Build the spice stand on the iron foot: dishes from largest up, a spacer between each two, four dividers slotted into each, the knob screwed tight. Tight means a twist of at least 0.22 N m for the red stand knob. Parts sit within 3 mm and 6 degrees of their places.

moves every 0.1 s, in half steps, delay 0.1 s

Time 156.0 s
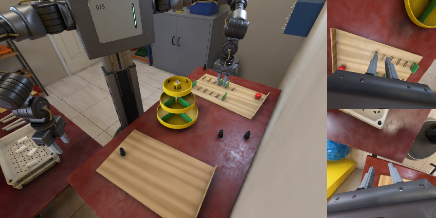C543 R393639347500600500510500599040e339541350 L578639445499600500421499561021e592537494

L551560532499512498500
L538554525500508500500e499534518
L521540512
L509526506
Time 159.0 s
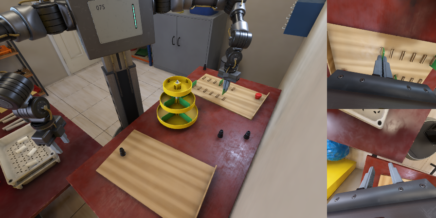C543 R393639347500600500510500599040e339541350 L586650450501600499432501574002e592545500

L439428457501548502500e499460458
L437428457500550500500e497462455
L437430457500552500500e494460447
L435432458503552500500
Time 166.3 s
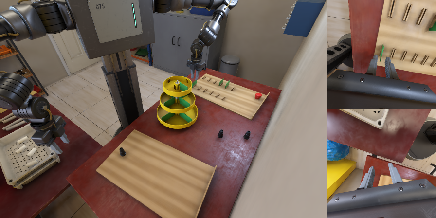C543 R393639347500600500510500599040e339541350 L547654489500600500574500433022e588551524

hold
L499510498
L500524500
L500536500498500501500
L500542500
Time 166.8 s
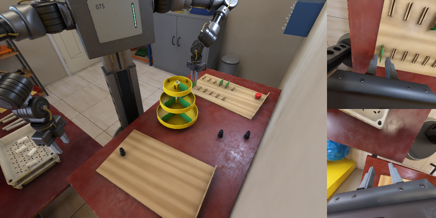C543 R393639347500600500510500599040e339541350 L547656489500600500574500433022e588553523

L500534500e496522498
L500522500500500500500
L500510500
hold
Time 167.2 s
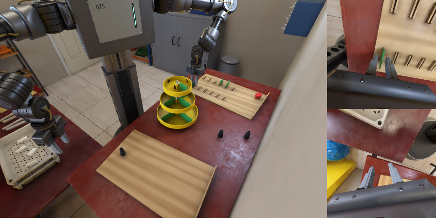C543 R393639347500600500510500599040e339541350 L547664489500600500574500433022e588557522

L498500501
L498500501500500500478
hold
hold
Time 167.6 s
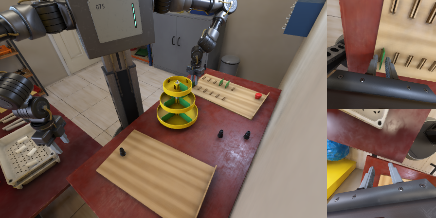C543 R393639347500600500510500599040e339541350 L547664489500600500574500433020e588557522

hold
hold
L500500500
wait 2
L500486500
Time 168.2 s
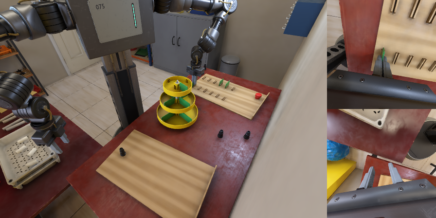C543 R393639347500600500510500599040e339541350 L547664489500600500574500433002e588557522

L499470498
L500454490500504500500
L501440477500512500500
L500432453500524500500
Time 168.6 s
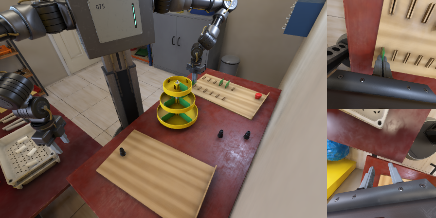C543 R393639347500600500510500599040e339541350 L547658488500600499573500432002e588554524

L502434432502536499500
L503434416502544499500
L501436413502546499500e517468394
L498438412502546499500e513454392
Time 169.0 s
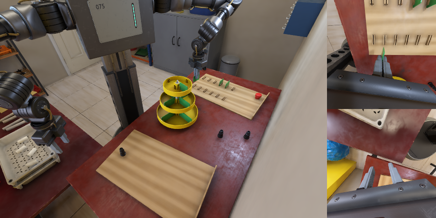C543 R393639347500600500510500599040e339541350 L547643475500600499555500416002e591550511

L494436413502548499500e505440390
L486434416500550500500e494426396
L483430419500550500500e485420405
L476426426500552500500e478420415
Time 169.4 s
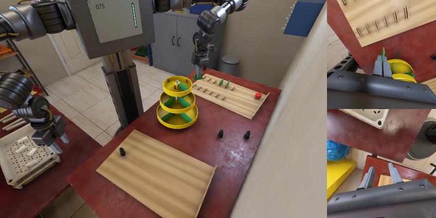C543 R393639347500600500510500599040e339541350 L546630456500600500521500402002e592538488

L468424432500552500500e468412419
L459428436500552500500e464416423
L448430439501556502500e459428426
L434440444501558502500e452442421
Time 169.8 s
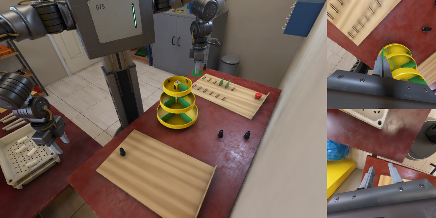C543 R393639347500600500510500599040e339541350 L539613441500600500482500402002e586519470

L422452450500558500500e445452414
L411470459500558500500e434464405
L405486468500554500500
L416504479500542500500
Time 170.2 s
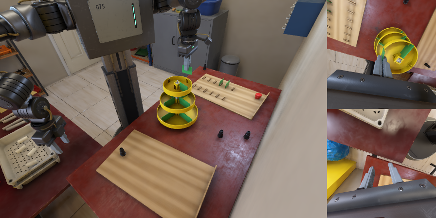C543 R393639347500600500510500599040e339541350 L523603430500600500442500419002e574508451

L432516488500532503500
L456518495500520503500
L479516498498510501500
L493510500500504500500
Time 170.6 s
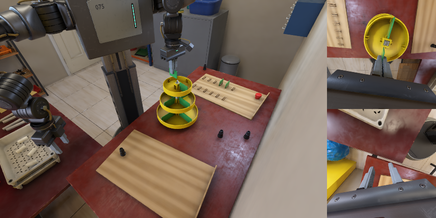C543 R392639347500600500510500599040e339541350 L508605426500600500423500436002e562509436

hold
hold
L500500500
hold
hold
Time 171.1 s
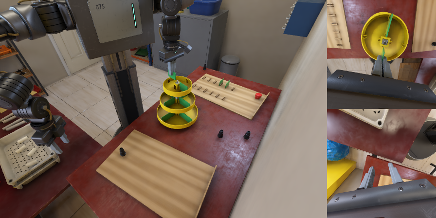C543 R393639347500600500510500599040e339541350 L507606426500600500422500437002e561510434

L498502501
L497504500
L497508500
L500510500
L500510500
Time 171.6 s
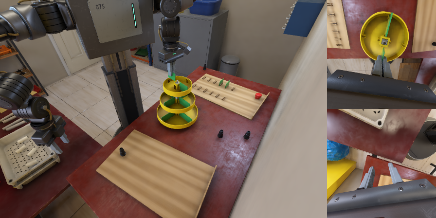C543 R393639347500600500510500599040e339541350 L507608426500600500422500437002e561511433

L500510500
L500510500
L500510500
L500510500
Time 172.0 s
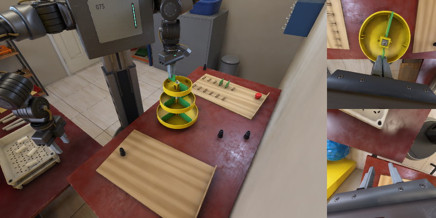C543 R393639347500600500510500599040e339541350 L507610426500600500422500437002e561514432

L500510500
L500510500
L500510500
L500510500
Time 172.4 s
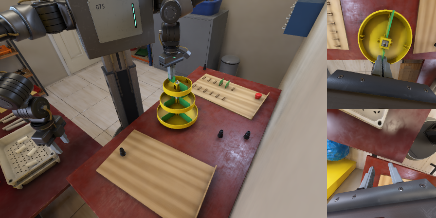C543 R393639347500600500510500599040e339541350 L507612426500600501422500437002e561516431

L500510500e498504497
L500510500
L500508500
L498506501500500500514
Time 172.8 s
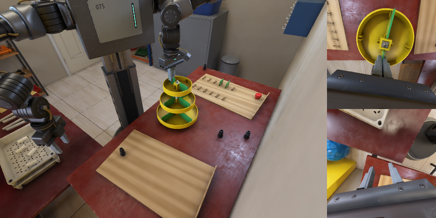C543 R393639347500600500510500599040e339541350 L507614426500600500422500437002e561517431

hold
L500500500
hold
hold
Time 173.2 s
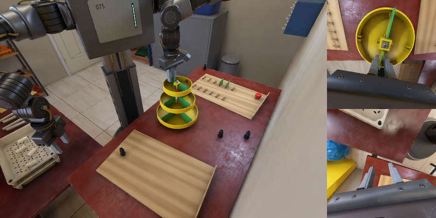C543 R393639347500600500510500599040e339541350 L507615426500600501422500437016e560518430

hold
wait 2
L500488500
L501474502
L507462503500496500500
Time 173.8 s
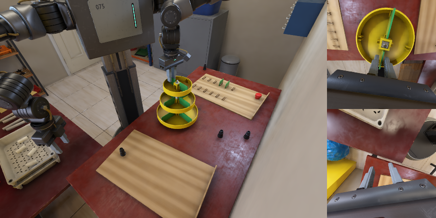C543 R393639347500600500510500599040e339541350 L507614426500600501422500437016e561517431

L518458504500490500506
L543468508500478500500
L569484514500466500500
L588504525500458500500e571504587
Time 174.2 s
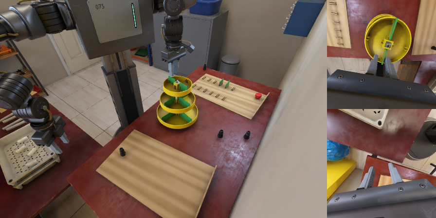C543 R392639347500600500510500599040e339541350 L511606427500600500428500431022e565510438

L595516535500452500500
L589526544500450500500
L585532552500452500500
L577536555500456500500
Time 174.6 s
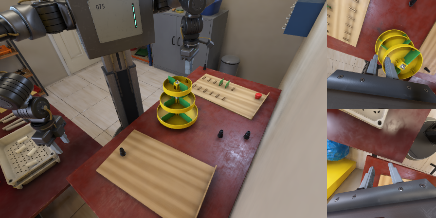C543 R393639347500600500510500599040e339541350 L531609434499600501456500410022e580514459

L573540560500456500500e543540607
L573542566499456498500e533538610
L570542566500458497500
L569542564502460499500
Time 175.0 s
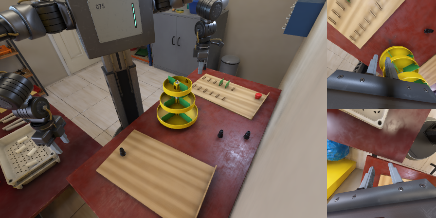C543 R393639347500600500510500599040e339541350 L547617447499600500488500401022e590524483

L569542564500460500500
L569544564499460498500
L569546564500460500500
L567546562500460500500
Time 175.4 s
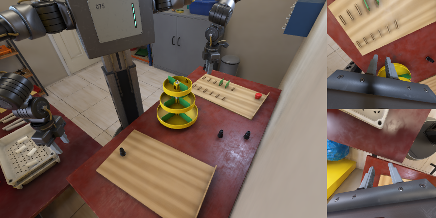C543 R393639347500600500510500599040e339541350 L562627462499600500519500402022e592534509

L569546561499460498500
L570548563500460497500
L569548561502462499500
L568548559500462500500
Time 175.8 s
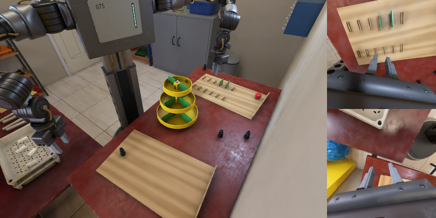C543 R393639347500600500510500599040e339541350 L577638476499600500548500412022e587541528

L563548556499464498500
L552548548499470498500
L539544536499478498500
L524534520500486500500
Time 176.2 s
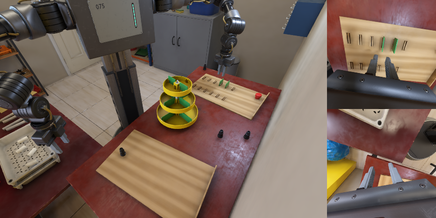C543 R393639347500600500510500599040e339541350 L590648488499600500569500428022e584543537

L510524507502494499500
L502512503
L500502500
hold
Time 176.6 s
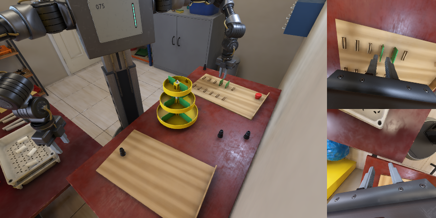C543 R393639347500600500510500599040e339541350 L594654491500600500574501433022e584544536

hold
hold
L500510500
L497522500500498500500
